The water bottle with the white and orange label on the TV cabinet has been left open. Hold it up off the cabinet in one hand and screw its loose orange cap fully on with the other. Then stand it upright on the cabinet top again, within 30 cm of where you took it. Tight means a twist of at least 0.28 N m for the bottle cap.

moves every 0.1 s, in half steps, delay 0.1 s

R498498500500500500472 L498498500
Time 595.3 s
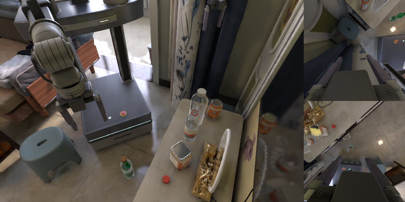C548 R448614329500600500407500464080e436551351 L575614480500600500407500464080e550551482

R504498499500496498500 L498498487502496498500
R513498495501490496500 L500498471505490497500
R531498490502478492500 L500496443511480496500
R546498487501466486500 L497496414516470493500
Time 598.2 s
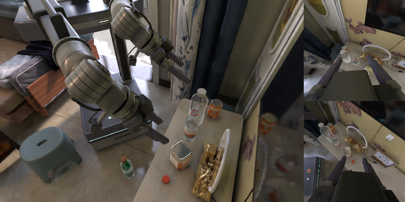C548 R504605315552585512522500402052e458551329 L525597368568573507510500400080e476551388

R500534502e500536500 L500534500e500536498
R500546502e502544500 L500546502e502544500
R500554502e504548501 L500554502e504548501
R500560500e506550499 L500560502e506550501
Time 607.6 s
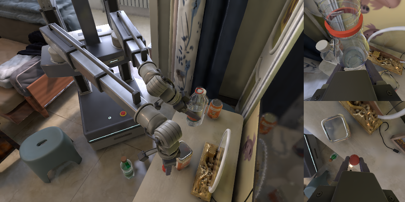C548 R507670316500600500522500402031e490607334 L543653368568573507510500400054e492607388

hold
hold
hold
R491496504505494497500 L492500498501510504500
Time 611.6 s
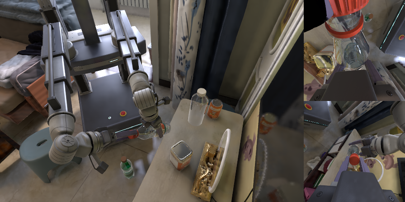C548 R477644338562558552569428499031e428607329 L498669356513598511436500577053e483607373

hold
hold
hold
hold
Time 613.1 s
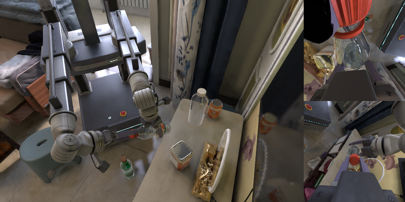C548 R477644339562559552570429497031e429607330 L498669356513598511436500577053e483607373

R502500502548548543500
R502500502561558551500
R502500502568566559500
R502500502573570562500
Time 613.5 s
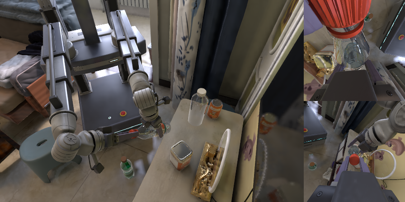C548 R478644339562559551578461451031e429607330 L498669356513598511436500576053e484607373

R502500502573570562500
R502500502575572564500
R501500504575570562500
R501500504573570562500
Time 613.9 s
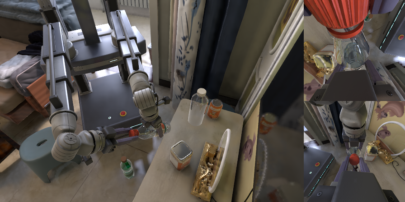C548 R478644339562560551553515417031e429607330 L498669356513598512435500576053e484607373

R501500504575570562500
R502500502575570562500
R502498502575570562500 L498498498
R502498502575570562500
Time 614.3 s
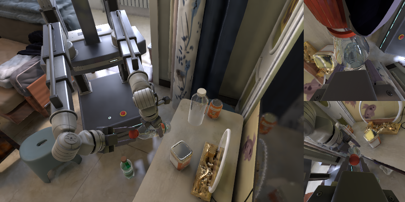C548 R478645339562560551489571430031e429607330 L498669356514598512436500576053e483607373

R501498504575572562500
R501498504573572560500
R501498504575572562500
R502498502575572562500
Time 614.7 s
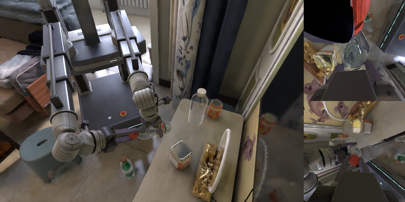C548 R478645339562560551441578479031e429607330 L499669356514598511436500577053e483607373

R502498502573572560500
R501498504573572560500
R501498504573572560500
R502498502573572560500
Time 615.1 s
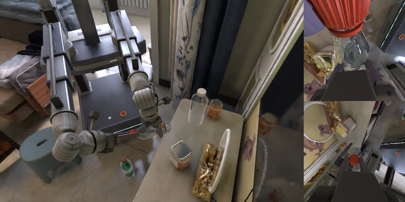C548 R478645339561560551421542546031e429607330 L498669356514598511436500577053e483607373

R502498502573574562500
R502498502575574562500
R502498502573574562500
R502498502571572560500
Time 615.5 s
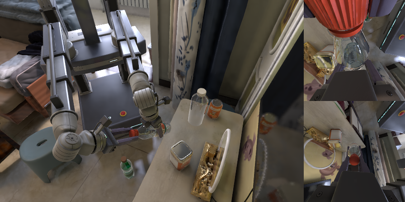C548 R478645339561560551456472585031e430607330 L498669356513599511436500577053e484607373

R502498502568568557500
R502498502562564554500
R502498502556556546500
R500498502545546538514
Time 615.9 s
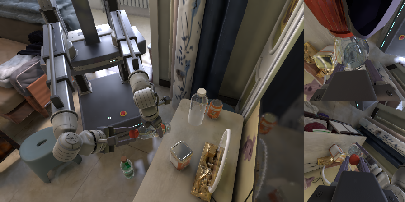C548 R478645339561560551511429570031e430607330 L498669356513599511436500577053e484607373

R500500502537536530500
R500500502525524519500
R500498502512512511500
R500498500
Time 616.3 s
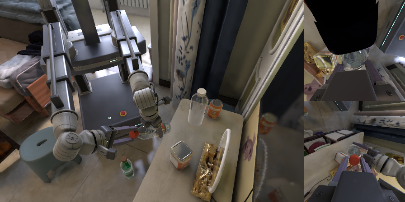C548 R478645339561560551538421548045e430607331 L498669356513599511436500577053e484607373

hold
hold
hold
hold
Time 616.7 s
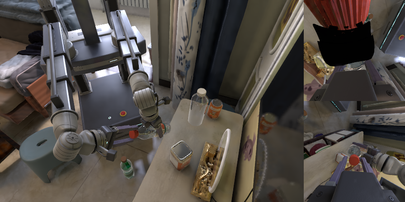C548 R478645339561560551539421547045e430607330 L498669356513599511436500577053e484607373

R500498502479480481500
R500498502458458465500
R500498500439440449500
R500498500430432441500
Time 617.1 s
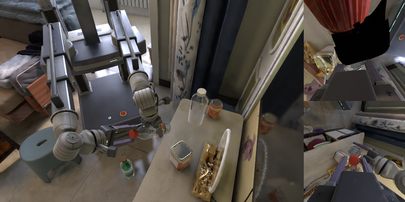C548 R478645339561560551524424561045e430607331 L498669356513599511436500577053e484607373

R500498500427428438500
R500498502425426438500
R500498500425426438500
R500498502425426438500
